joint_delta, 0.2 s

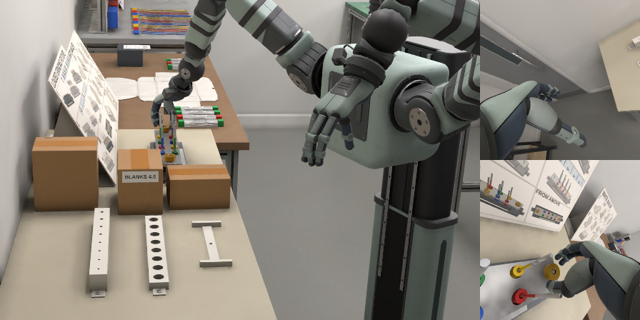R joints 141 25 -60 117 -10 13 23, 268 -614 70, -1 0 -100, 24 -97 0, 38, tips 7 16 103, 20 67 105, 5 66 105, -8 34 54. L joints 165 55 44 98 80 -13 -43, 469 382 330, 0 0 -100, -97 -23 0, 81, tips 13 10 103, 18 -89 104, 3 -89 105, -11 -90 102. Torso joints 728. Base. Camera 1201 1309 718, -50 -80 -33, -86 51 4

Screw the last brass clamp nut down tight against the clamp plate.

R498504501502499505499517t511485500i500500500m500500500r500500501 L503500501502502499501500 B500500500
